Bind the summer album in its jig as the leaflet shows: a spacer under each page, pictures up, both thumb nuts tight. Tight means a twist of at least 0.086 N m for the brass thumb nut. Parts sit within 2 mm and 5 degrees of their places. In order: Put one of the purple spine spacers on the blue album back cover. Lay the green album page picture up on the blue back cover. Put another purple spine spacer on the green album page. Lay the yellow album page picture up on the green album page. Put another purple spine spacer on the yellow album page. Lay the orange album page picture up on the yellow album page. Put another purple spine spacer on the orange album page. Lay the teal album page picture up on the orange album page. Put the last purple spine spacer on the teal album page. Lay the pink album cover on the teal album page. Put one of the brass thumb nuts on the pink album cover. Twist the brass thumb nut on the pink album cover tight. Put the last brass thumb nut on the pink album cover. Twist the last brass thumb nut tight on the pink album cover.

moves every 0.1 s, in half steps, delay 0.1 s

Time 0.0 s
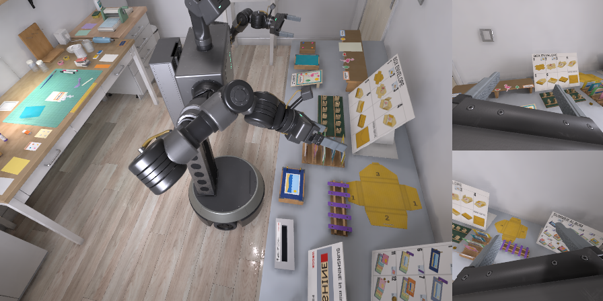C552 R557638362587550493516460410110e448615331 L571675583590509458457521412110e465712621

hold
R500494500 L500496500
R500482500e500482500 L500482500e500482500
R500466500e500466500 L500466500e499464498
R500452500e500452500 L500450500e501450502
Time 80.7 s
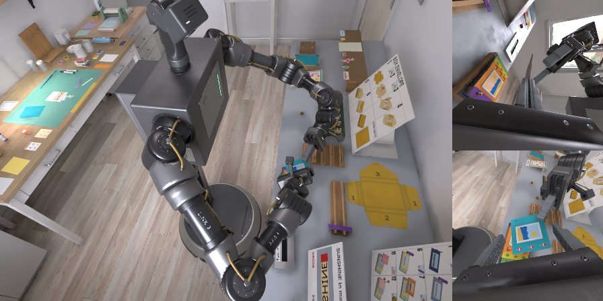C552 R543712387522558578590458506099e490670283 L553715397447527420458409497002e550681501

hold
R502512511
R507522522
R511530521
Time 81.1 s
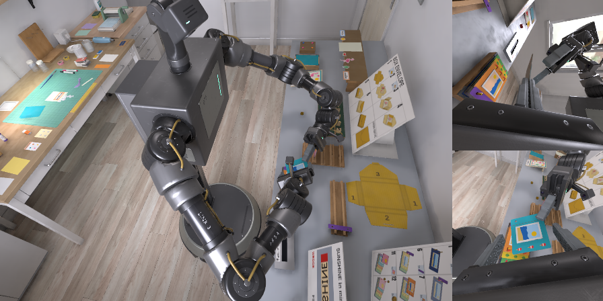C552 R543712387522558578590458506099e491670283 L553715397447527420458409497002e550681501

R512528511
hold
R501506502
hold
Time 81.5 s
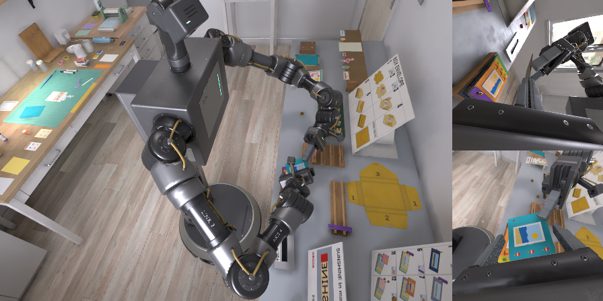C552 R545718390522558578591458506099e492674286 L553715397447527420458409497002e550682501

R500500500500500500483
hold
hold
hold
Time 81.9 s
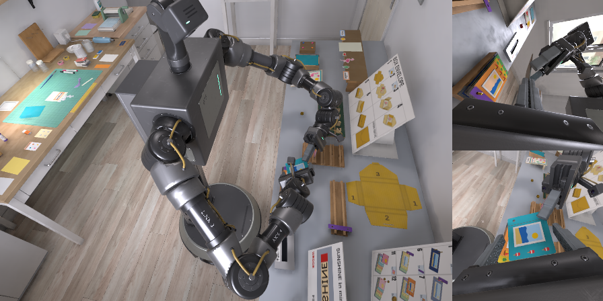C552 R545718390522558578591458506096e492674286 L553715397447527420458409497002e550681501

hold
hold
R498500501500500500495
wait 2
L502498499500500500520
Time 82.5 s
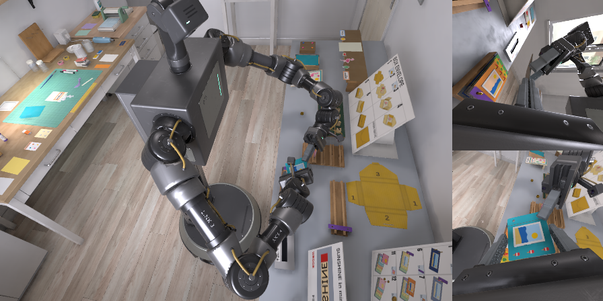C552 R545718390522558578590458506085e492674286 L553715397446527420458409497002e550681501

R500500500
hold
hold
hold
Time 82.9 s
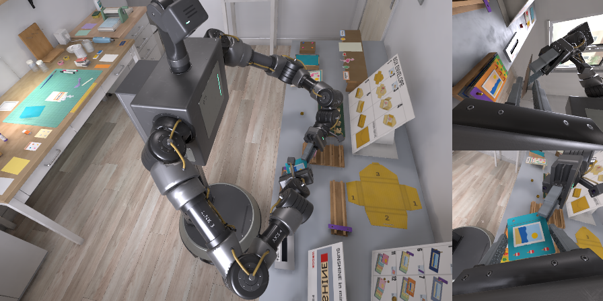C552 R545718390522558578590458506085e492674286 L553715397446527420458409497022e550681501

hold
L504498507
L512494519
L523490540500500496500
L533486564499502491500
R498502501499502503500 L529494581498506478500
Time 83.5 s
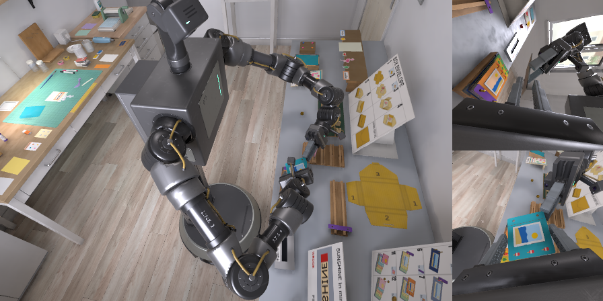C552 R545718390522558578590458506085e492674287 L555714401447528420457410497022e550679503

R498510501501504509500 L515506585498510459500
R496520500502510518500 L499518581496512446500
R494532499503516527500 L494520577494512442500
R493542500502520534500 L492522578494512442500
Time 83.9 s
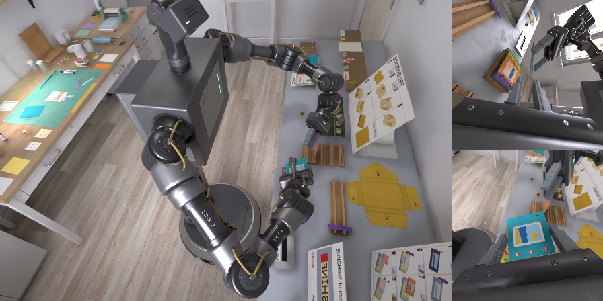C552 R545720390521559578593463503085e492675287 L559714417451539422436423502022e550672516

R493550500503524538500 L494522577496514441500
R493546500503522538500 L497520578496514441500
R494540499502520534500 L497520578496512441500
R496532500500514523500 L495518574495512444500
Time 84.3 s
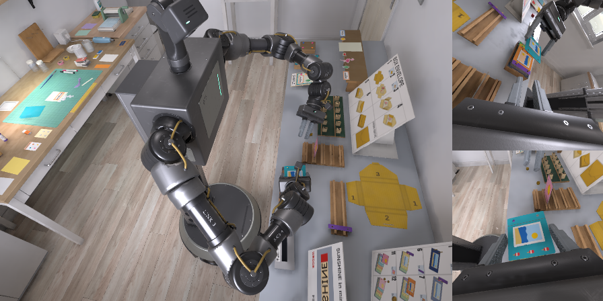C552 R544729390517563576598488487085e492679290 L558719433464555425411456511022e543667533

R496526500500508514500 L494518570496512448500
R499516498 L498514558496510455500
L498510542497506469500
L500504523498504482500
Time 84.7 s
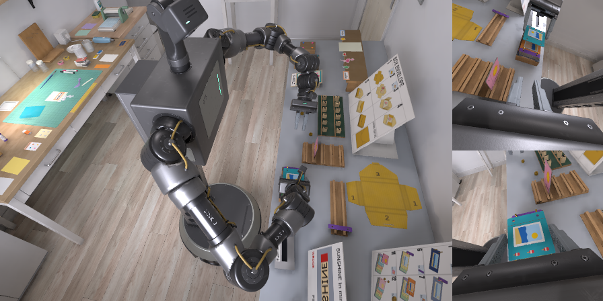C552 R543734390514564575598500481085e493681291 L557722447480563425402491519022e533663547

R500500500 L501502509500502493500
R500500500500502500500
L499500498500500500500
hold
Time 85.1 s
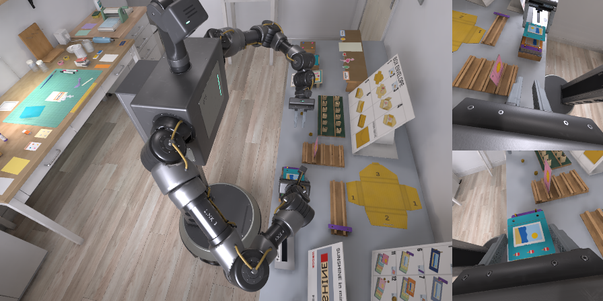C552 R543734390515564575598500480085e493681292 L557723450484565425402500521022e530662550

hold
hold
R503502512
R504504526
R505506535
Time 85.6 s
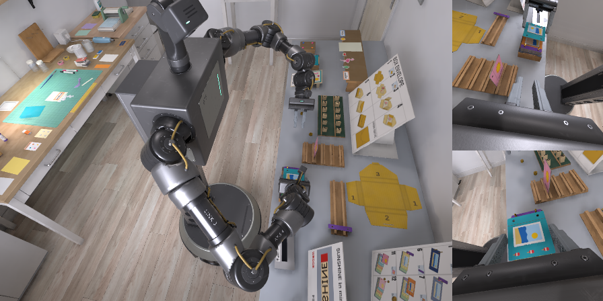C552 R543734391515564575598500480085e493681292 L556723450484564425402500521022e530662550

R507506533502502499500 L501500502
R505506523
R502504511
R499506503
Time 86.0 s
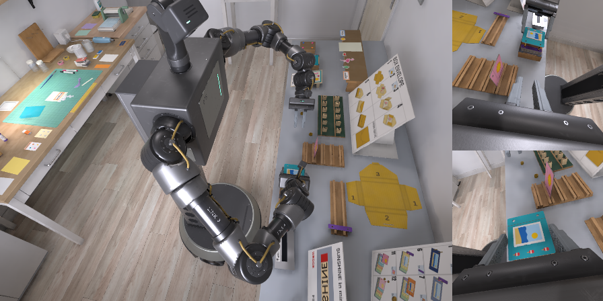C552 R544736397516564575598500479085e495684296 L557723450484564425402500521022e530662550

R501508502
R501510502
R500512500
R500518500
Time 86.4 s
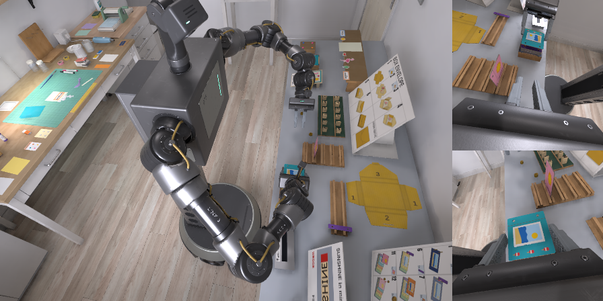C552 R545737398516564575598500479085e495685297 L557723450484564425402500521022e530662550

R499522498
R500516500
R499508498500500500514
R500500500499500498513
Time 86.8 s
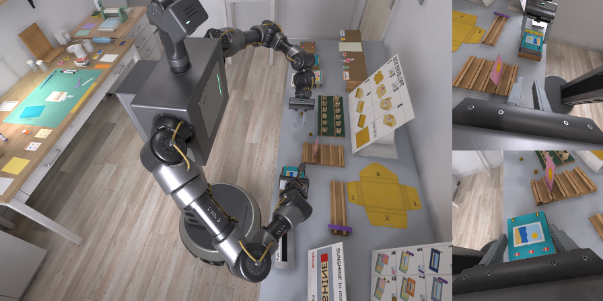C552 R545741398516564575598500479085e494686298 L557723450484564425402500521022e530662550

hold
hold
hold
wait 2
R500482500
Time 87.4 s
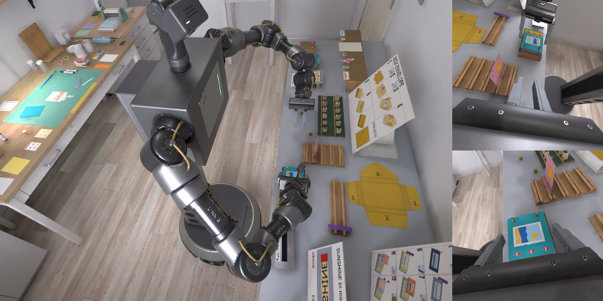C552 R545741398516564575598499479098e494686298 L557723450484564425402500521022e530662550

R502466496498500501500
R514454477492500503500
R530456453486500504500
R549474427480500506500
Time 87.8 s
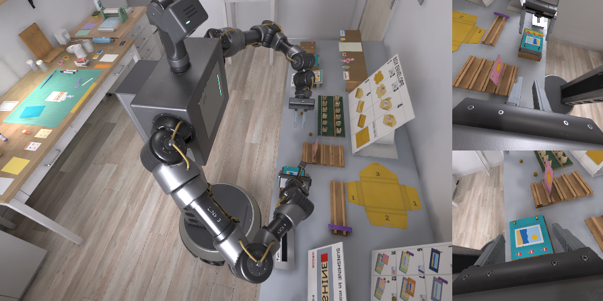C552 R545736396516566574598500479098e496683296 L557723450484564425402500521022e530662550

R558500409474500507500
R564516399469498507500
R564516399469498507500
R564516399469500507500
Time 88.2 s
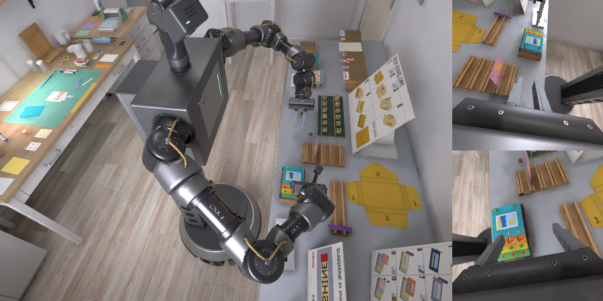C552 R557734379513578562598500479098e503671294 L557723450484564425402500521022e530662550

R565516400471500506500
R565516397468500506500
R562516400469500507500
R560516403471500506500
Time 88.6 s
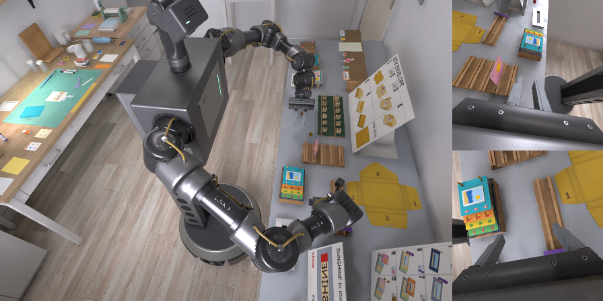C552 R570737359509589545598501480098e512661298 L557723450484564425402500521022e530662550

R555520411473500505500
R538524441481500503500
R519528469488500500500
R505522490
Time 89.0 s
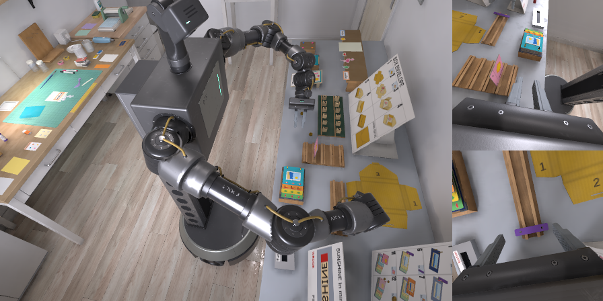C552 R581741342505596529598501480098e521655308 L557723450484564425402500521022e530662550

hold
hold
hold
hold
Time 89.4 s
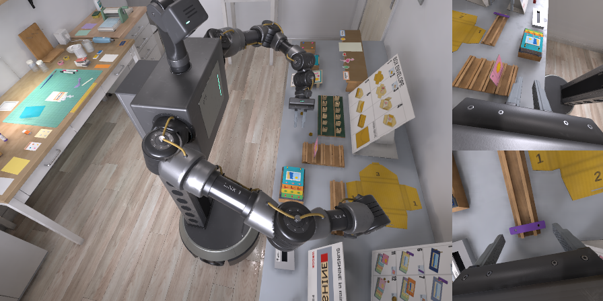C552 R581743340505596527598500480098e522656309 L557723450484564425402500521022e530662550

hold
R500508504 L513502494
R500516512 L529504489
R501526516 L554506480
R501530513 L574510475
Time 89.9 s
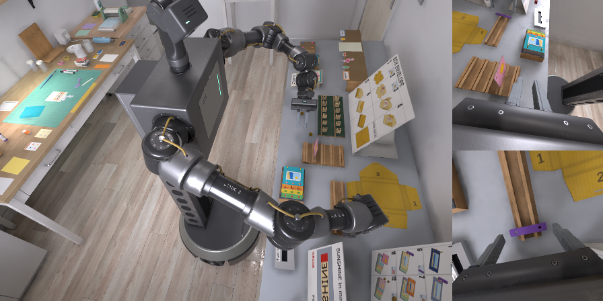C552 R581745342506596527598500480098e522657310 L560723449484564425402500521022e532662548

R501528509 L580516469
R501522502 L572526469
R500512500 L544536472
L516544476
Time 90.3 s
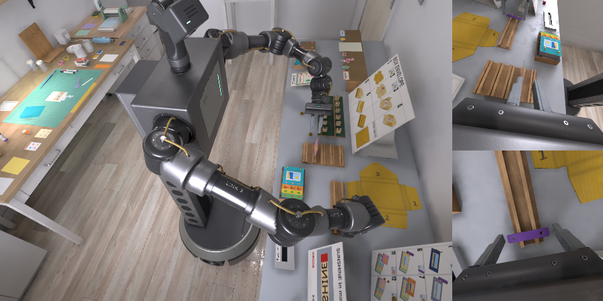C552 R582751343505596527598500480098e523660313 L576728443483564425402499521022e541665537

L496536479
L493524481
L497512488
hold
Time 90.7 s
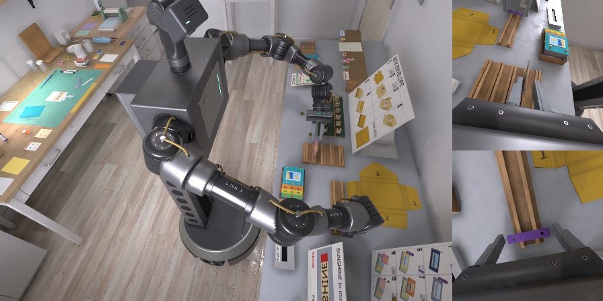C552 R582751343505596527598500480098e522660314 L576734438484564425402500521022e543669531

L500500500499500498500
R500500500500500500483 L498498501499500498478
hold
hold
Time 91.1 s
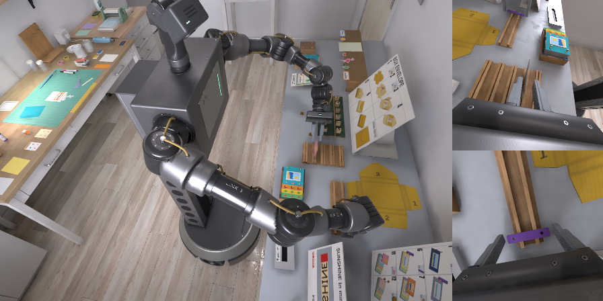C552 R582751343505596527598500480091e522660314 L576734438484564425402500521018e543669531

hold
hold
R498498501500500500495
L500500500
R499500498
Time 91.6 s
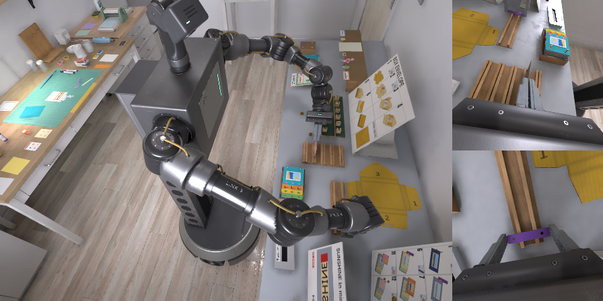C552 R582751343505596527598500480086e522660314 L576734438484564425402500521002e543669531

hold
R500500500
R500490500 L500492500
R500474500 L500478500
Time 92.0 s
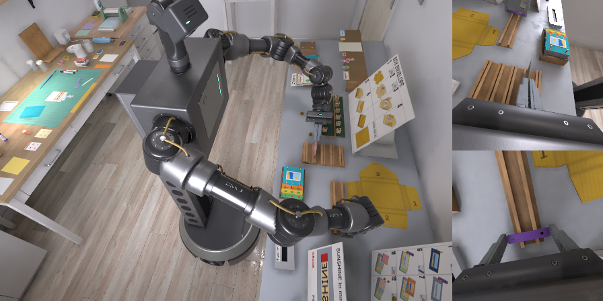C552 R581751343505596527598500480086e522660313 L576734438484564425402500521002e543669531

R498450501 L500452500
R498422504 L500426500
R486416523 L497406499499500503500
R466432552 L494394499501500506500
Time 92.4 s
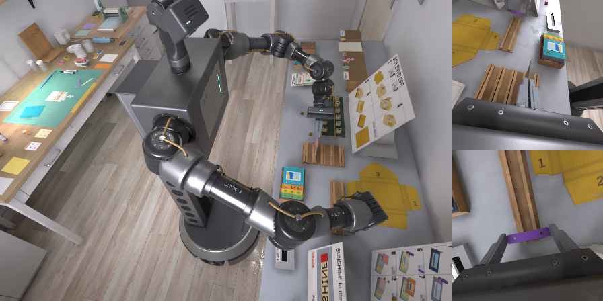C552 R581742344506596527598500480086e522655309 L576726438484564425402500521002e543666533

R448464580e493484481 L483412496503496519500
R443486590 L469452491503492538500
R440502597501500502500 L457490487504490554500
R439506598 L454508487503488562500
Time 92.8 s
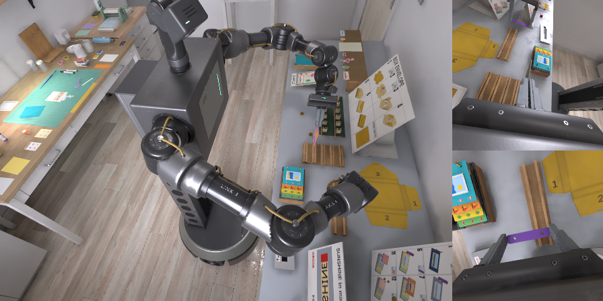C552 R573732357506596527598499480086e520651305 L573709437478563425402487517002e545659535

R438506600 L454514487505488561500
R439506598 L452516488505488561500
R437504599 L451514486505488561500
R439504598e523510547 L454514487505488561500
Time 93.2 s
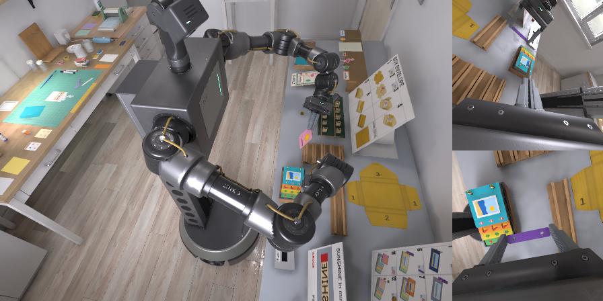C552 R560734377506596527598500479086e522656310 L563711435460552424415447509002e546664531

R441504594e527500554 L455512485504488559500
R451504580e523500552 L461512487504490554500
R462506564e516508544 L465510489504492547500
R476508541 L476508492504494533500
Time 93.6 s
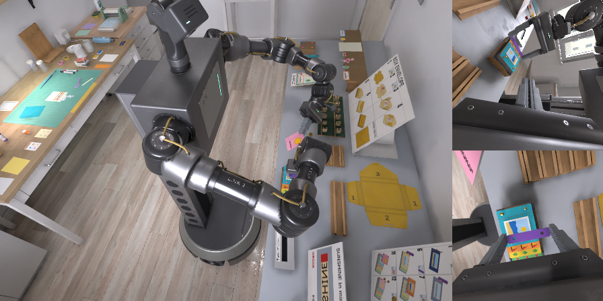C552 R548734395506596527598500479086e526658320 L554714432448535422443418501002e544672527

R489506521 L485504495503496519500
hold
hold
hold
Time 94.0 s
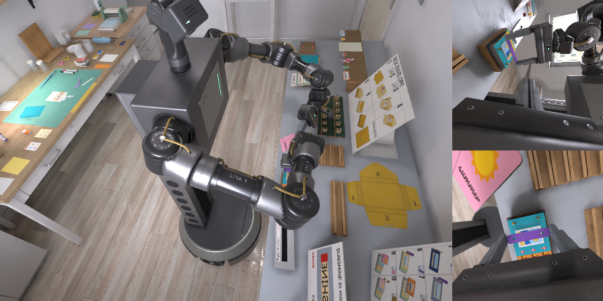C552 R545736401506596527598500479086e527659324 L551715431445527421458409498002e542676526

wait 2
R503502512
R506504525
R507504533
R507504533
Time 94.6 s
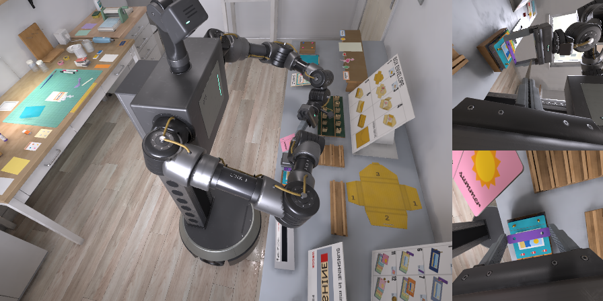C552 R546736403505596527598500480086e528659326 L551715431446527421458409498002e542676526

R503506524
R502506511
R501506502
R500508500
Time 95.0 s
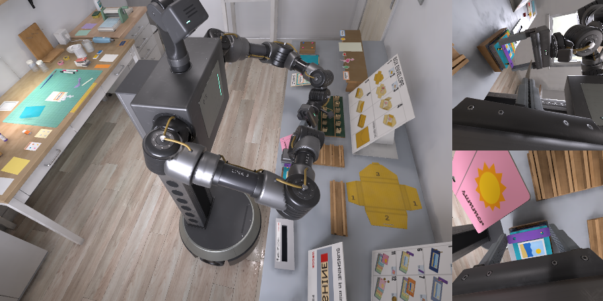C552 R547737408505596527598500480086e529660331 L551715431446527421458409498002e542676526

R500512500
R500512500
R500512500
R500512500
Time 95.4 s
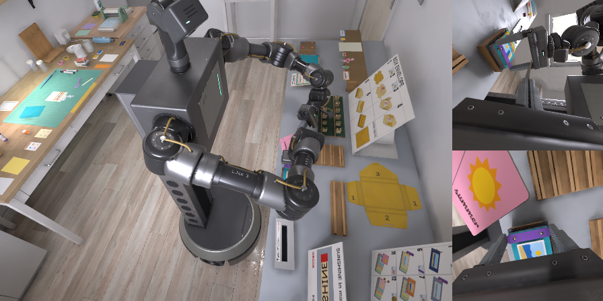C552 R547739408505596527598500480086e529662331 L551715431446527421458409498002e542676526

R500508500
R500504500500500500514
R500500500500500500513
hold
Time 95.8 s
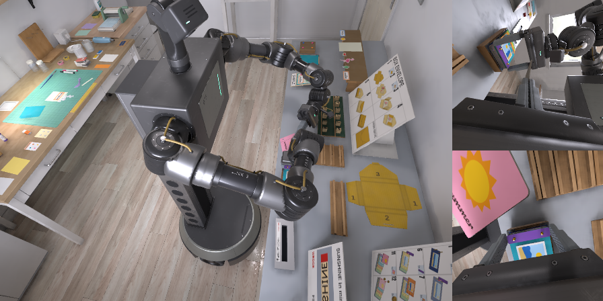C552 R547741408505596527598500480086e529663332 L551715431446527421458409498002e542676526

hold
hold
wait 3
R500486500
R499470498
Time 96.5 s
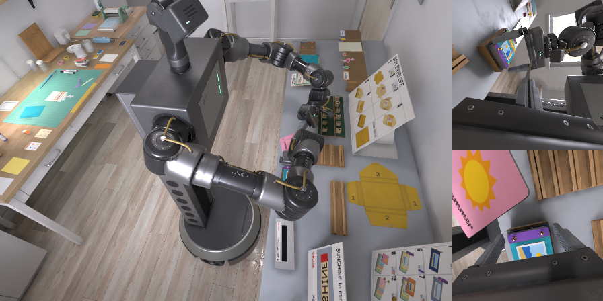C552 R547741408505596527598500480099e529663332 L551715431446527421458409498002e542676526

R499446494504496495500
R496432486511492488500
R495432470523484481500
R492444458532480475500
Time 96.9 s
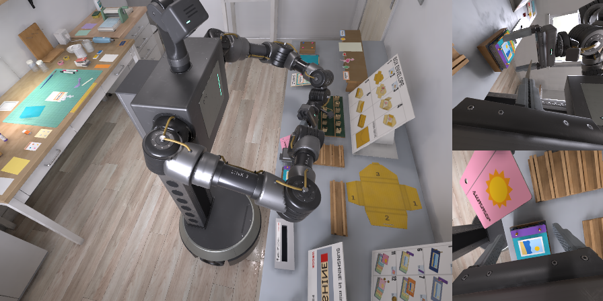C552 R547732407508595530598497482099e529658327 L551715431446527421458409498002e542676526

R490452450534476472500
R488454451536476470500 L500500496
R490452454537474469500 L500500486
R488452455536476468500 L501500471500498500500
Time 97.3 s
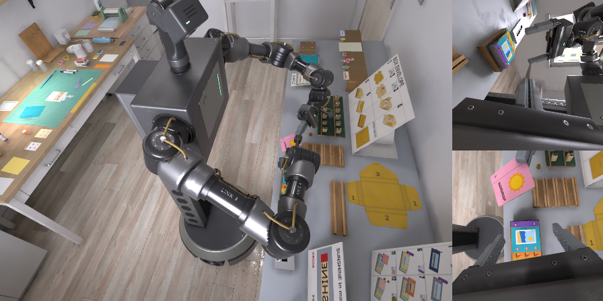C552 R545721398519583553598481495099e516660302 L551715430446527421458409498002e542676526

R490454454533476470500 L503500448
R491462459531480474500 L502500428
R494482471522486482500 L505498410
R497500483514492489500 L503500404
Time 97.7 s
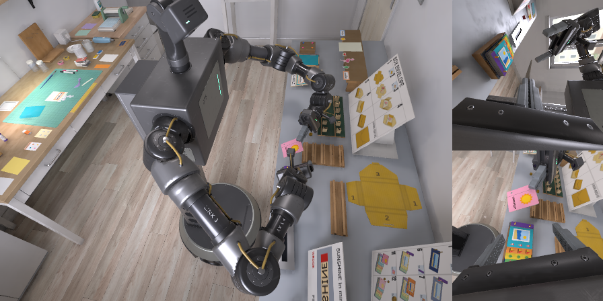C552 R543711389523564573592462504099e497664284 L552715421446527420458409498002e545678520

R500506496 L505500410
L504500420
L504498439
L502500458
